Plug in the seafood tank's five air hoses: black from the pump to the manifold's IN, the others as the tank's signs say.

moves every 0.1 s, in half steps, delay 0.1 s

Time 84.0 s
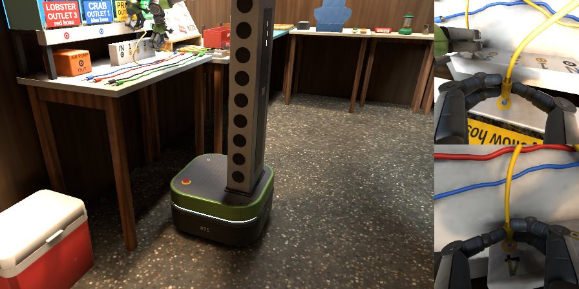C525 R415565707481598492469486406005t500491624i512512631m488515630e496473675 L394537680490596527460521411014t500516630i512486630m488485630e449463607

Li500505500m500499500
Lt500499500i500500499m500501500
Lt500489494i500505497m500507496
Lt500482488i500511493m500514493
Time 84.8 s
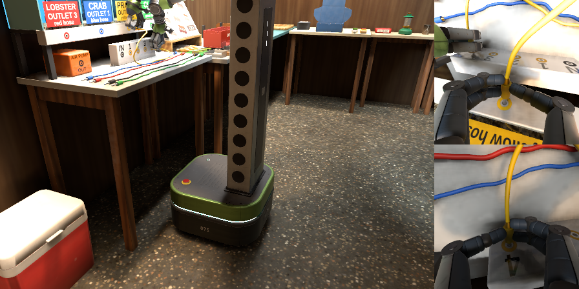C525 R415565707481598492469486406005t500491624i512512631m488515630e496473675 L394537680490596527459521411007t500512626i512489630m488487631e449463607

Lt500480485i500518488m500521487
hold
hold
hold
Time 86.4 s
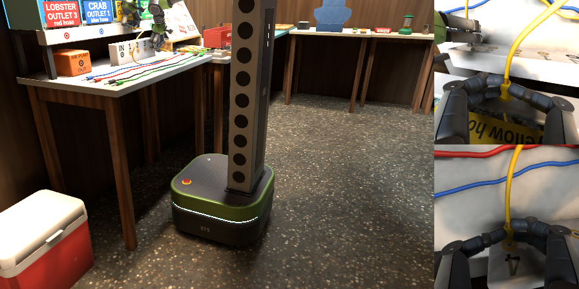C525 R414565707481598493469487406005t500492624i512513630m488515630e492472676 L389537682494597525460520411006t500510624i512489630m488486631e441457615

R466502511 L483500507
R476502505 L494500502
R484502502 L504500499
R486502501 L503500497
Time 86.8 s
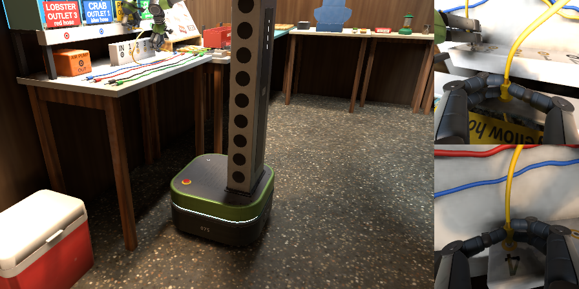C525 R414565707480598493469487406005t500492624i512513630m488515630e494473676 L389537682493596525460521411006t500510624i512489630m488486631e443458614

L503500497499500498500
hold
hold
R471500509
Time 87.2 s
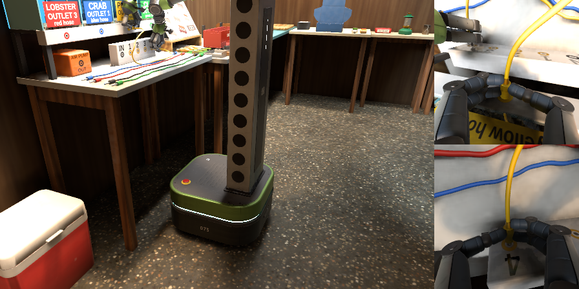C525 R414565707480598493469487406005t500492624i512513630m488515630e496473675 L390537682493597525460521411006t500510624i512489630m488486631e444460612

R462498513
R453498516
R447498519
R455500516
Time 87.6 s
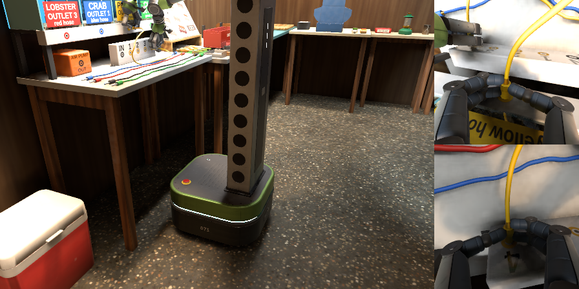C525 R412565708480598493469487406005t500492624i512513630m488515630e494473676 L390537682494596526460521411006t500510624i512489630m488486631e444459613

hold
hold
hold
R473498508
R484498504
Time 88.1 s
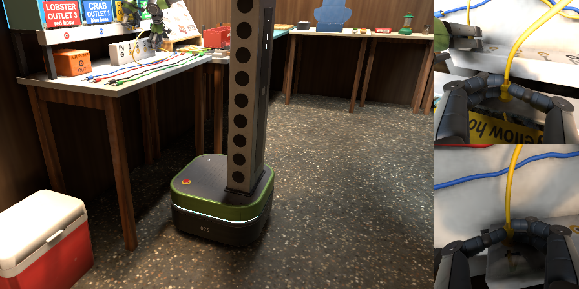C525 R412565708481598493469487406005t500492624i512513630m488515630e493472676 L390537682494596526460521411006t500510624i512489630m488486631e444459613

R494498502
R502500499
R504500499
hold
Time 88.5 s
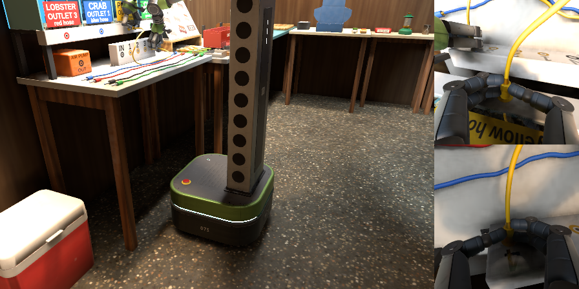C525 R412565708479598493469487406005t500492624i512513630m488515630e494473676 L390537682494597525460521411006t500510624i512489630m488486631e444460612

hold
hold
R499500498t500515489i500482488m500480489 L499500498t500484489i500517489m500519487
R499498498t500506497i500491494m500489494 L497500499t500493497i500508495m500510493
R500496500t500493504i500502499m500500499 L497496499t500505503i500496499m500499498
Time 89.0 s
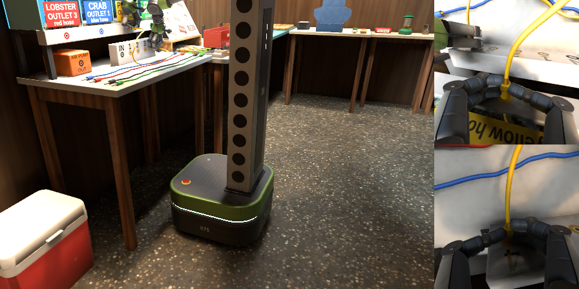C525 R412565708479598493469487406005t500492624i512513631m488515630e495473676 L390537682494597525460521411006t500510624i512489630m488486631e444460612

R504492499t500488505i500506500m500504500 L502492495t500510505i500492500m500495499
R523482498501502502500t500487506i500507500m500505500 L519486477500496500500t500511505i500492500m500495499
R545472493501506502500i500507500m500505500 L543480455500492500500t500509504i500493501m500495500
R553468492502518499500t500497501i500503500m500502500 L566474433500480500500t500503501i500498500m500498500
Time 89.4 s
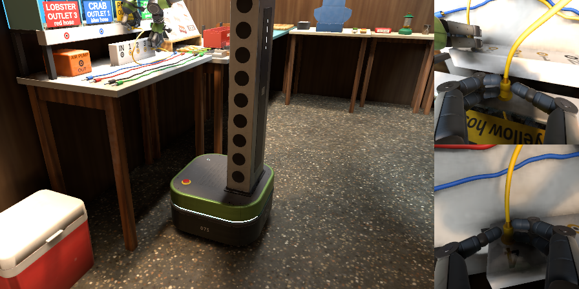C525 R413564708479598493468487406019t500482629i512517630m488518630e496473675 L390536681494597525461521410019t500518629i512483630m488483630e445461611

R551470493502532499500i500501500 L580470415498470501500
R544476498502540499500t500501499i500499500 L574476398500462500500t500499499i500501500
R539480502502542499500 L559484387503460501500
R535482508502544499500 L534496379505460502500t500499500
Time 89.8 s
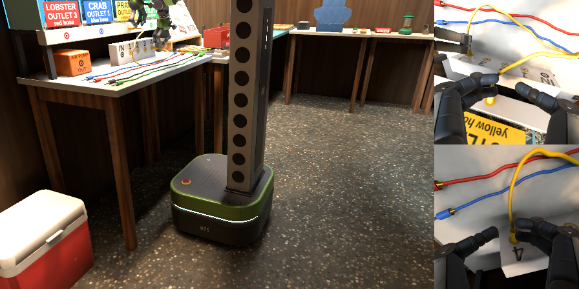C525 R422559707478598497454487412024t500479630i512520630m488520630e505474673 L402531668489597523475520405024t500521630i512480630m488480630e455469596

R535484512500544500500 L516506376506460504500
R536486516500544500500 L498514374505460502500
R537488518500542500500 L485520375503458501500
R534488521502542499500 L477522376499456503500
